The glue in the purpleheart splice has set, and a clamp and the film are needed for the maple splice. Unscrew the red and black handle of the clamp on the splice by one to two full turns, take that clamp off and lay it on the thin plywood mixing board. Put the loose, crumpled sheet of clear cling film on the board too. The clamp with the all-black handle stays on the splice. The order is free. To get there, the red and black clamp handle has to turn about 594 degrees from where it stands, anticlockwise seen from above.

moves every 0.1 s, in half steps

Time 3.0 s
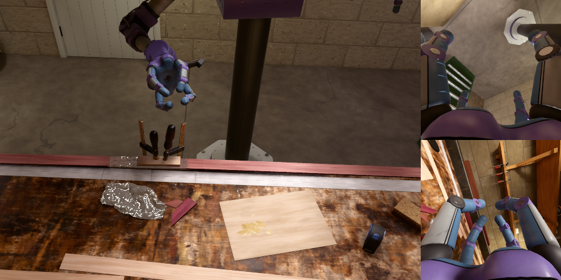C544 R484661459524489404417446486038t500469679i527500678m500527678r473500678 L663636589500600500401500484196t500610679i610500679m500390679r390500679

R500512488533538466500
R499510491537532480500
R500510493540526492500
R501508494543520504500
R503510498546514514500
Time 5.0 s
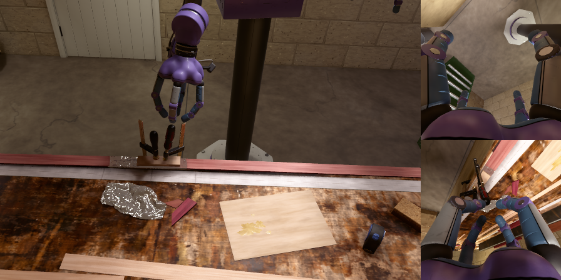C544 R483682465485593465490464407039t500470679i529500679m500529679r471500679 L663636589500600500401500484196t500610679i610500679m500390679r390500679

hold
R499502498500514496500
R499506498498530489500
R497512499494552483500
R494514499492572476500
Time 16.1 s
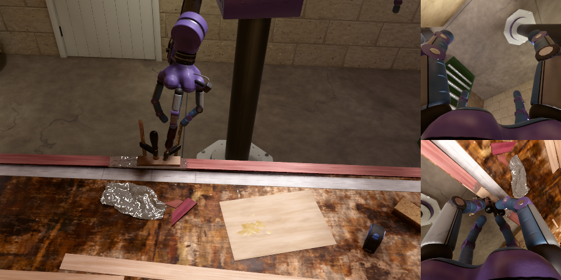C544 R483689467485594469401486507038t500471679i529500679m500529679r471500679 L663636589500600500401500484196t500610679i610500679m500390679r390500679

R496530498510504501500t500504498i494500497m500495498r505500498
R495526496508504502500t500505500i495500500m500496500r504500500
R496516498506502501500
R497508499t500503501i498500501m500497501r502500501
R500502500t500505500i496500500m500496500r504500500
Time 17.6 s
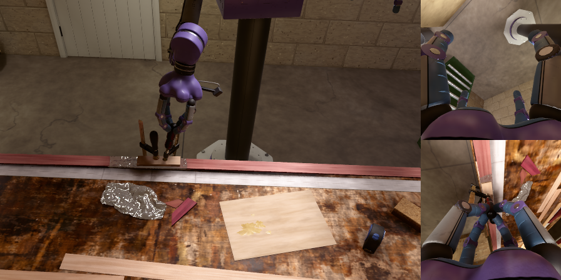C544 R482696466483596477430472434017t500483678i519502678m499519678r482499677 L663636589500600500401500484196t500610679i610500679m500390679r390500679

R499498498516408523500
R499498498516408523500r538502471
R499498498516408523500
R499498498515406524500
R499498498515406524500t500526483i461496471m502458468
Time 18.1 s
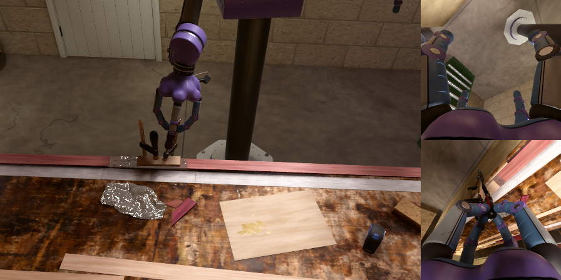C544 R482696466484596478510479403017t500484677i519503677m499520679r482499678 L663636589500600500401500484196t500610679i610500679m500390679r390500679

R498498501515408524500
R500498500515408524500
R500498500515408524500
R500498500514408522500i462494472m503458467r538503470
R501498502514406522500
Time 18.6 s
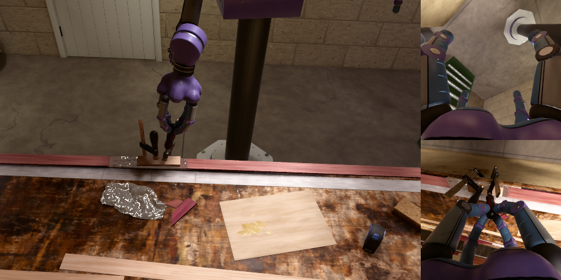C544 R481696466483596479582502443017t500484677i518503677m498520679r482499678 L663636589500600500401500484196t500610679i610500679m500390679r390500679

R501498502514406522500
R501498502512406523500
R500498500511406521500t499525483i463494474m504458467r539504470
R500498500513408520500
R501498502514408522500
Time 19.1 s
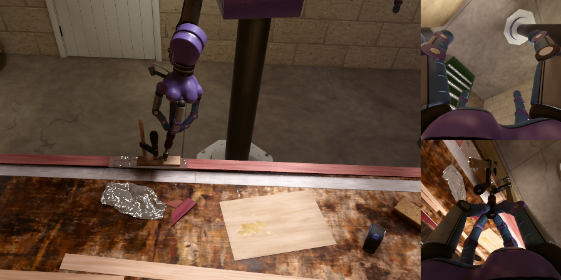C544 R481696466483596479594522525017t500483677i518503676m498520678r481499678 L663636589500600500401500484196t500610679i610500679m500390679r390500679

R503500501514406522500
R503500501513406520500t499526483i464494475r539506470
R501500502513406520500t499526483m504459469
R501500502513406520500t499527482i464494475r539506469
R503500501514406519500
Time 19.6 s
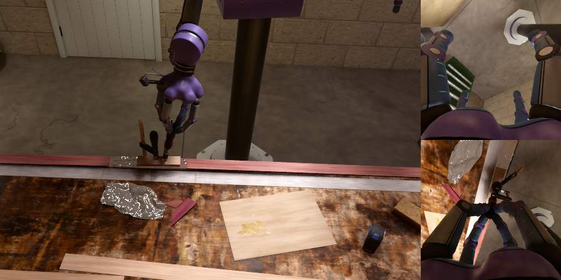C544 R481696466482596478537527589017t500482678i518502676m498519678r481499678 L663636589500600500401500484196t500610679i610500679m500390679r390500679

R502500499514408519500t499527481i464494475r539507469
R500500500514408519500t499527481
R500500500514406519500t499527482m504460470
R500500500514406519500t498528481r539507470
R503500501514408519500t498528481
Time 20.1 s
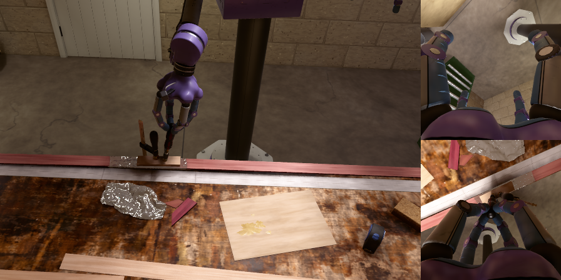C544 R481695466482596478453511588017t500482678i519501677m500519678r482499678 L663636589500600500401500484196t500610679i610500679m500390679r390500679

R503500501513418518500t498528481i462495474r538507471
R500500500510436513500t498528481i462496473m501460470r537506471
R500500500504464507500t498528481i461496472m500460470
Rt498528481i461497472m499460470r536505472
R502500499499498498500t498528481
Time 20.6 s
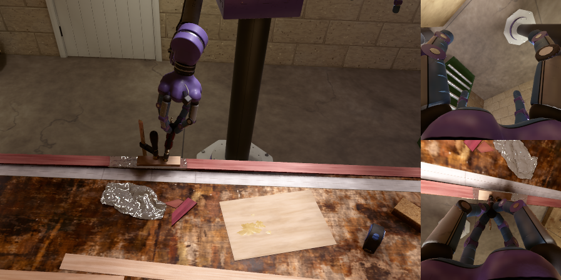C544 R481695466482596477418498557017t500482678i520500678m502519678r483501677 L663636589500600500401500484196t500610679i610500679m500390679r390500679

Rt498528481m498460470
Rt499528481
R500496500t499528481r536504472
R501490502497500499500t499528481i460498472
R500486507494500499500t499528481r536504473
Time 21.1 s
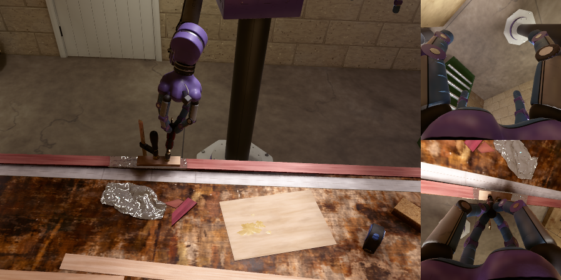C544 R482695466483596477418499557017t500482678i520500678m502519678r483501677 L663636589500600500401500484196t500610679i610500679m500390679r390500679

R500486512493500500500t499528481i460498471m498460469
R499492522491500501500t499528481m497459469
R501496532490500499500t499528481i460498470
R499500540490500499500t499528481
R499500543488500500500t499527481
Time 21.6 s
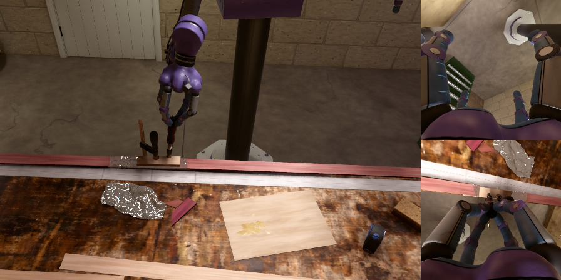C544 R481693472483594469418504557017t500483678i520501678m501519678r483501677 L663636589500600500401500484196t500610679i610500679m500390679r390500679

R500502545488500500500
R499500552490500499500
R499500559491500501500
R499500564491500501500
R510486557494488494500
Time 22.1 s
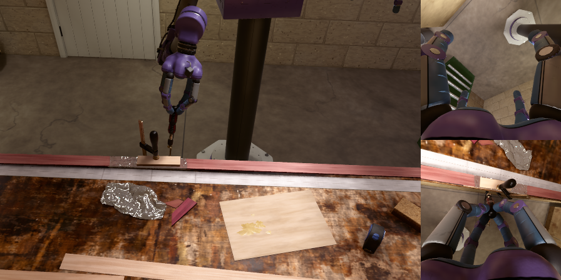C544 R482693487483589459418510556017t500483678i520501678m501519678r483501677 L663636589500600500401500484196t500610679i610500679m500390679r390500679

R525464544500472488500t499527482i460499470m496458468r535503474
R542442533503462482500
R558424530503460475500
R569414521499470468500t499527482m496459469
R577414499497484462500
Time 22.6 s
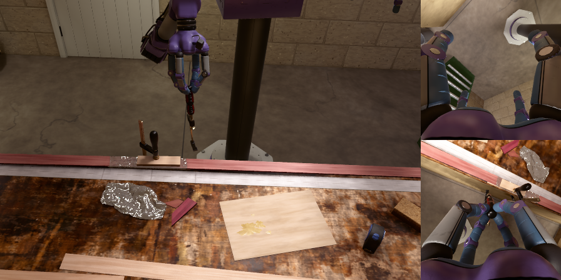C544 R495678496510589456408525531017t500483678i520501678m501519678r483501677 L663636589500600500401500484196t500610679i610500679m500390679r390500679

R585424473497498457500
R589436454498510454500
R591452439499520453500
R591468427502526454500
R590484421505532455500
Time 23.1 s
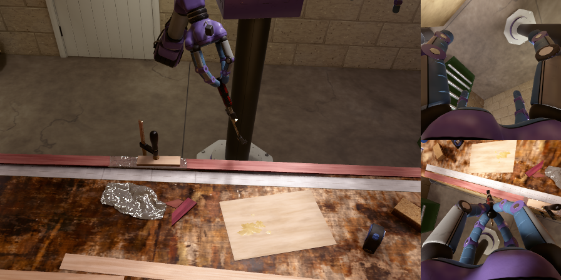C544 R518664484539580454428558540017t500483678i520501678m501519678r483501677 L663636589500600500401500484196t500610679i610500679m500390679r390500679

R588494418508534455500
R586504414510534459500
R585510412511534460500
R583514413511534460500
R583514413511532460500
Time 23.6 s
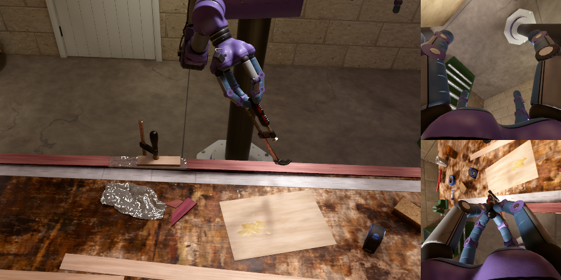C544 R539665463550570450463570561017t500483678i520501678m501519678r483501677 L663636589500600500401500484196t500610679i610500679m500390679r390500679

R583516413510530463500t499527481i460500470m495459469r535502474
R583518413508530464500
R581518415507528465500
R582520416508526467500
R575518423505524471500
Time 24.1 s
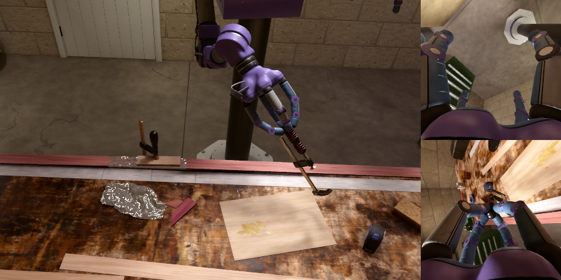C544 R563670438558559444506566575017t500483678i519502677m499519678r482500678 L663636589500600500401500484196t500610679i610500679m500390679r390500679

R565514434505520474500
R549510451502516477500
R536508466499512484500
R521504480499508491500
Rt499527481i462498472r536504473
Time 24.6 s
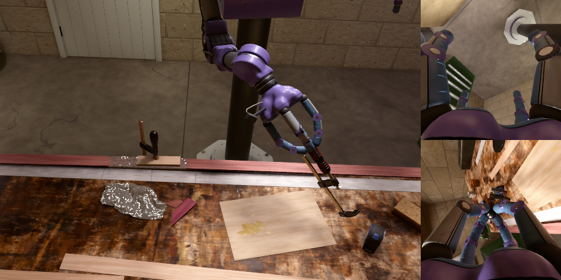C544 R575673426559553439525560576017t500483678i519503677m499519678r482499678 L663636589500600500401500484196t500610679i610500679m500390679r390500679

hold
hold
R500500500496500498500
R497504499
R488512503t499527481i462497472r537505472
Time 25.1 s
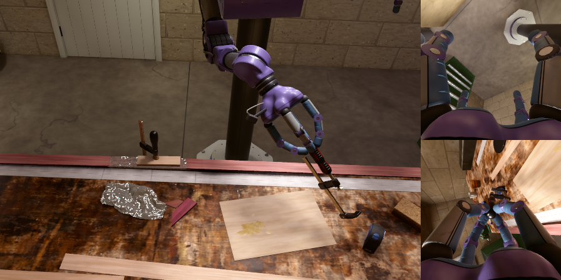C544 R575673426559552438525561575017t500483678i519502677m499519678r482499678 L663636589500600500401500484196t500610679i610500679m500390679r390500679

R480526505
R475544506
R477558505
R483560503
R486552500t499527481i462497473m498459469r537506472
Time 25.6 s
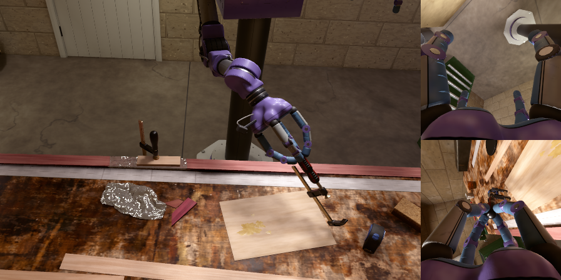C544 R570685427559552438525561575017t500483678i519502677m499519678r482499678 L663636589500600500401500484196t500610679i610500679m500390679r390500679

R476538496t499527481
R461530491t499527481
R454526486t499527481m499459468
R456528482t499527481r536506473
R458530486t499527482i461496472
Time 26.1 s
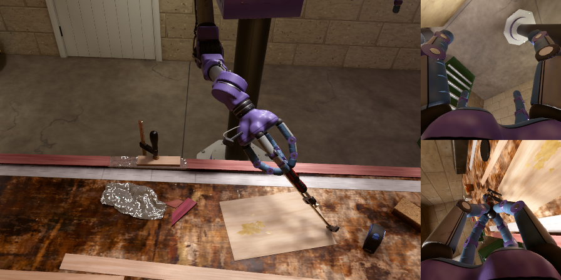C544 R561693424560551438526561575017t500483678i519503678m499520678r482500678 L663636589500600500401500484196t500610679i610500679m500390679r390500679

R461534494t499527482
R463538497t499527482
R468540501t498527482
R469544507t498527482
R474542511t498527482r536506473
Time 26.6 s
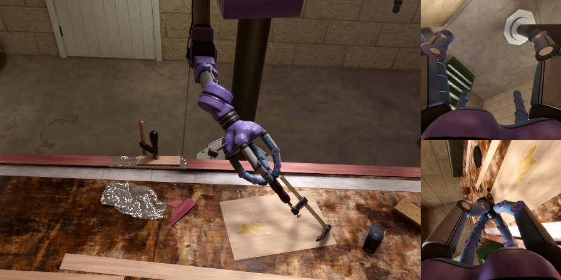C544 R553702423560551438526561575017t500483678i519503678m499520678r482500678 L663636589500600500401500484196t500610679i610500679m500390679r390500679

R477544512t498527482
R480546513t498527482r536507473
R480550513503500501500t498526482i461495472
R484552512t498526482i461495471r535506474
R487552513t498526482m497457466r534506475
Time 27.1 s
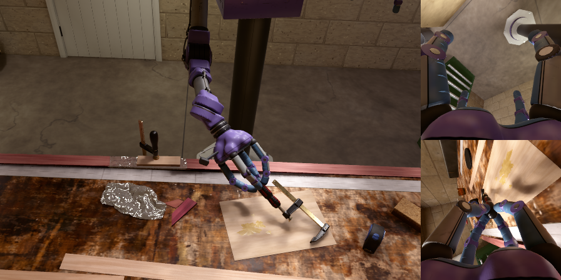C544 R546716427560551438526561575017t500484677i520502679m501521679r483502677 L663636589500600500401500484196t500610679i610500679m500390679r390500679

R490550511t498525483m497457466r533505476
R493540507t498524484i459496469r533504477
R494530506t499515491i473497483m497471481r521502487
Rt500502499i495499497m499494497r504500498
Rt500498500i501500499m499501499r498499500
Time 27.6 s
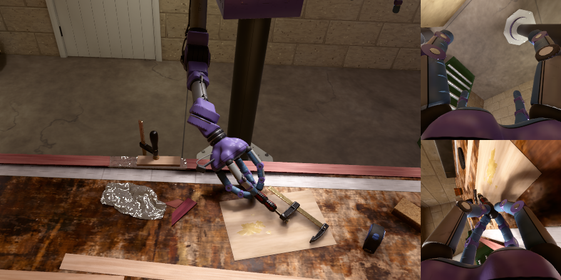C544 R545724429560550438527561575018t500485676i522503680m502523681r484504676 L663636589500600500401500484196t500610679i610500679m500390679r390500679

Rt500495500i503500499m499502499r496499500
Rt500491501i506499499m499506499r491498501
Rt500481502i513498499m499513498r482497502
Rt500485502i513497499m499513498r486498502
Ri510497498m498510497r491498501
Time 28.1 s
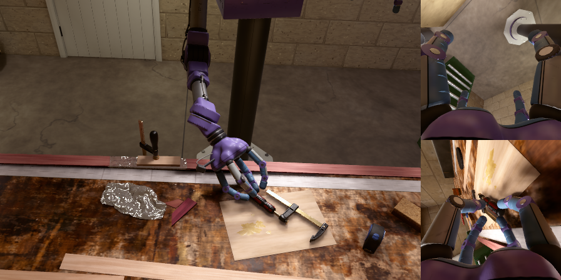C544 R545724429559551438526560575048t500467678i535501679m501535679r468501678 L663636589500600500401500484196t500610679i610500679m500390679r390500679

Rt500498501i502499500m499501500r497499501
Ri498500501m500497501
hold
Ri497500500
hold
hold
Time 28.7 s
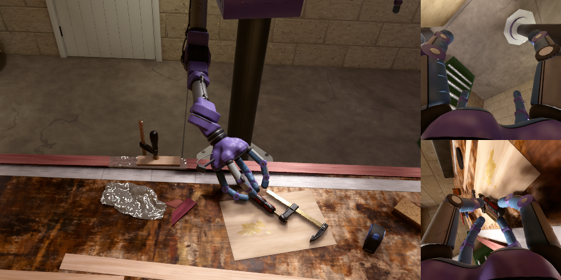C544 R545724429559552438526560575050t500465679i535500679m500535679r465500679 L663636589500600500401500484196t500610679i610500679m500390679r390500679

hold
hold
R496486505t500497500i503500500m500503500r497500500
R491470508t500494500i506500500m500506500r494500500
R479460508501502502500t500483500i517500500m500517500r483500500
R465458508505504504500t500478500i523500500m500522500r477500500
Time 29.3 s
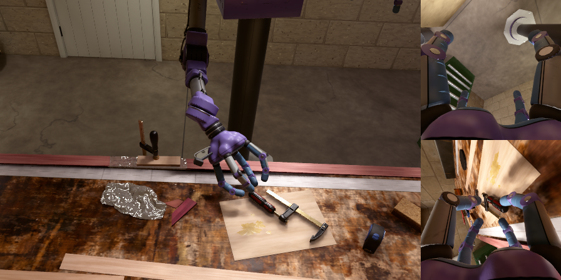C544 R543719430559552438526560575064t500458679i541500679m500542679r459500679 L663636589500600500401500484196t500610679i610500679m500390679r390500679

R437458501510510508500m500518500
R414460494515518512500
R396466487519524512500
R388474482521530511500
R383482478521536511500
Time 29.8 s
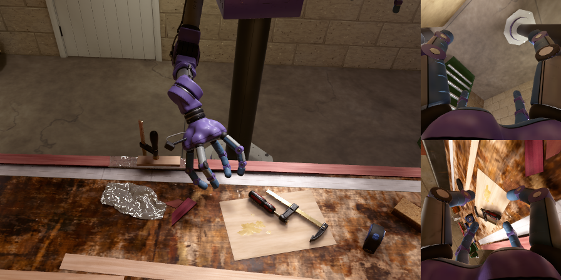C544 R516710428540567437537551577099t500440679i560500679m500559679r440500679 L663636589500600500401500484196t500610679i610500679m500390679r390500679

R385488477521540511500
R383490478520544509500
R383492478517546508500
R383494478513548506500
R386496479512550504500
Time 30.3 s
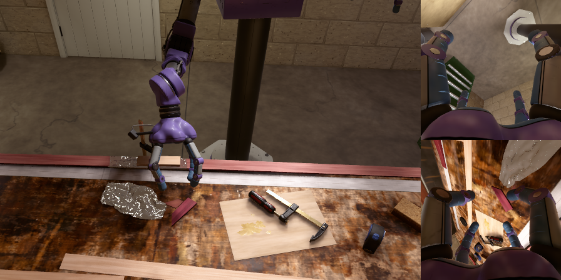C544 R484708422510578438564543564099t500440679i560500679m500559679r440500679 L663636589500600500401500484196t500610679i610500679m500390679r390500679

R382496481512552504500
R385494482509554504500
R394494485505552504500
R407496487502546503500
R431498491499534503500
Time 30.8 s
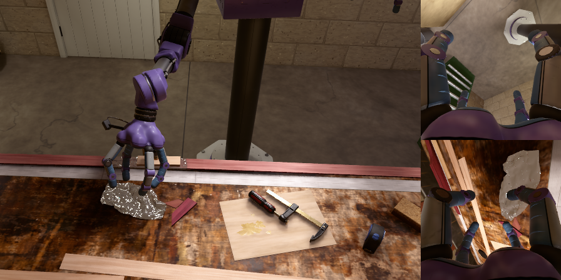C544 R458707418485581444584540536099t500440679i560500679m500559679r440500679 L663636589500600500401500484196t500610679i610500679m500390679r390500679

R455498495499522503500
R477500498499512503500
hold
hold
hold
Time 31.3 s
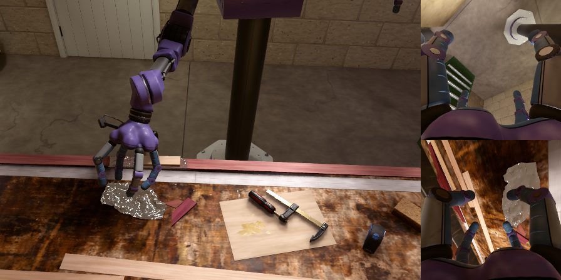C544 R451707417478581446587541527099t500440679i560500679m500559679r440500679 L663636589500600500401500484196t500610679i610500679m500390679r390500679

hold
R501514497
R500530496
R497548492
R496556493
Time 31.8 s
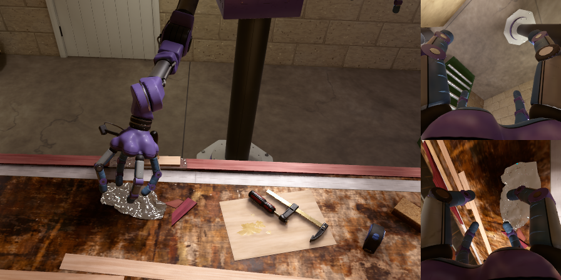C544 R451714416478581446587541527099t500440679i560500679m500559679r440500679 L663636589500600500401500484196t500610679i610500679m500390679r390500679

R498556497
R499552498
R500542500
R500530500
R500522500
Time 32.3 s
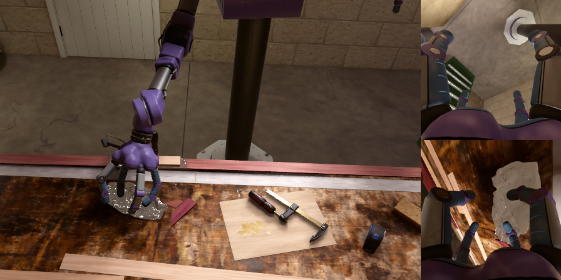C544 R450725416478581445587542527099t500440679i560499679m500559679r440500679 L663636589500600500401500484196t500610679i610500679m500390679r390500679

R500520500t500501500m500499500r501500500
R501518502t500505499i494501499m500493499r508500499
R501518502t500512497i485502497m501485497r517500496
R499516503t500521494i473503493m502473492r529500491
R500510504t500522493i471502491m502471490r530500489
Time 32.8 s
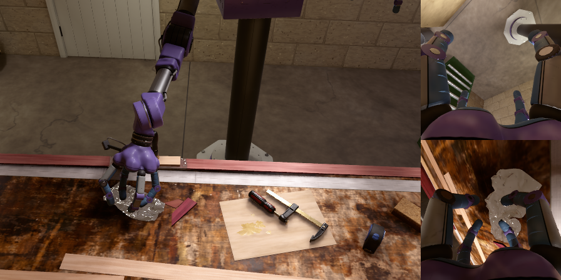C544 R451728416478581446587541527060t500458675i539500673m500537673r462500673 L663636589500600500401500484196t500610679i610500679m500390679r390500679

R502504503t500515496i481501494m501481494r519500494
R502502503t500490505i512500506m500513507r487500507
R502504503t500485507i521500509m500523510r478500510
R502502503t500490505i516500507m500517507r483500507
R500504504i508500503m500509503r494500502
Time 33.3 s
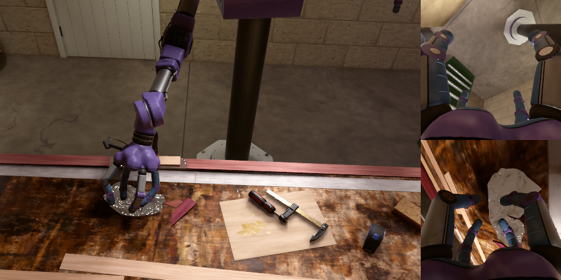C544 R451728417478581445587542527069t500453678i542499677m499542677r455500678 L663636589500600500401500484196t500610679i610500679m500390679r390500679

R500510504t500504500i502501502m501502502r502500500
R500512504t500505499i496501500m501496500r508500498
R501512506t500512496i485501495m502485495r519500494
R501512506t500520491i473502488m502473488r530500487
R500508504t500521491i472502487m501472487r529500487
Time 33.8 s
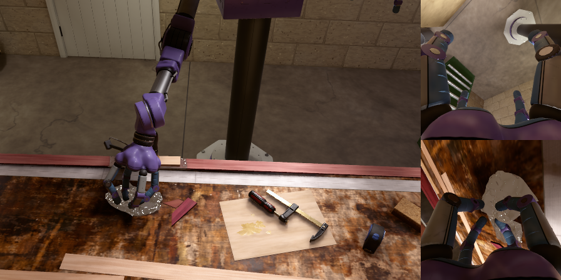C544 R451729418478581446587541527031t500471672i522500670m500522670r478500670 L663636589500600500401500484196t500610679i610500679m500390679r390500679

R501502502t500517493i478501489m500477489r522500489
R501502502t500507499i491500498m500490498r509500498
R502502503t500484510i519501513m501519513r480500513
R502502503t500488508i511502509m501511509r488501510
R500502504t500500502i498501502m501498501r501501502
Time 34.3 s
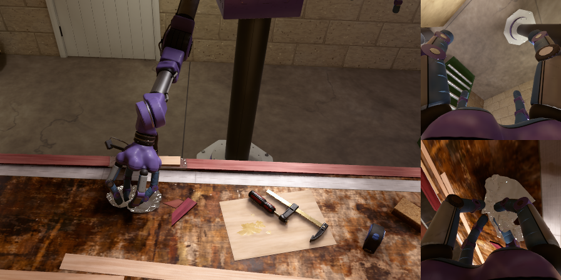C544 R452730419478581445587542527033t500469676i523500675m500523675r477500675 L663636589500600500401500484196t500610679i610500679m500390679r390500679

R500504504t500510496i487500494m500487494r513500494
R500504504t500516492i479500488m500479488r521500488
R502502503t500515492i480500488m500480488r520500488
R502502503t500510495i484502491m501484491r514500492
Rt500509496i482503489m502482489r515501491
